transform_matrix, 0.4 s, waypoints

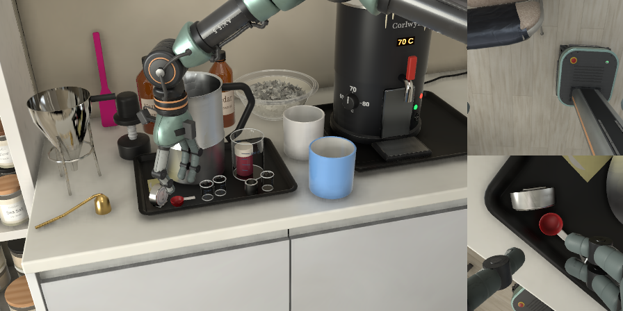R 541 -570 69, 2 -1 -100, -70 -72 -1, 34, tips 0 -26 146, 12 25 147, -12 25 147. L 314 325 246, 0 0 -100, 0 -100 0, 126, tips 0 75 145, 12 -74 147, -12 -74 147. Camera 598 329 624, -16 -85 -49, -98 21 -5
right matrix: 0.718 -0.695 0.021 0.541 -0.695 -0.719 -0.006 -0.570 0.019 -0.010 -1.000 0.069; gripper: 0.034; thumb: 0.000 -0.026 0.146; index: 0.012 0.025 0.147; middle: -0.012 0.025 0.147
left matrix: 1.000 0.000 -0.002 0.314 0.000 -1.000 0.001 0.325 -0.002 -0.001 -1.000 0.246; gripper: 0.126; thumb: 0.000 0.075 0.145; index: 0.012 -0.074 0.147; middle: -0.012 -0.074 0.147

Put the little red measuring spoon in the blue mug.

right matrix: 0.743 -0.670 -0.004 0.542 -0.670 -0.742 -0.010 -0.575 0.003 0.010 -1.000 0.067
left matrix: 1.000 0.000 -0.001 0.314 0.000 -1.000 0.000 0.325 -0.001 0.000 -1.000 0.246
